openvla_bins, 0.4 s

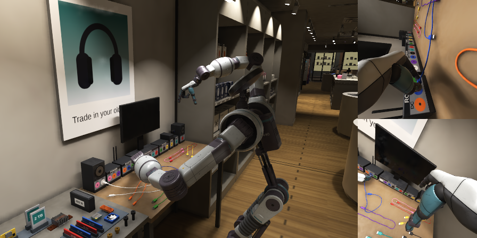R 64 -135 1931, -1 97 24, -86 -13 49, 85, tips 21 -14 152, 22 129 153, 8 55 93. L -323 352 1813, -62 52 59, -50 32 -80, 3, tips 19 -41 154, 24 -72 156, 9 -56 79. Base. Camera 835, 1 -97 -24

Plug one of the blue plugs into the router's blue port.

128 128 128 128 128 128 184 128 128 128 128 128 128 128 128 128 123 130 124 128 126 128 0 127 127 127 128 130 127 128 128 128 128 128 128
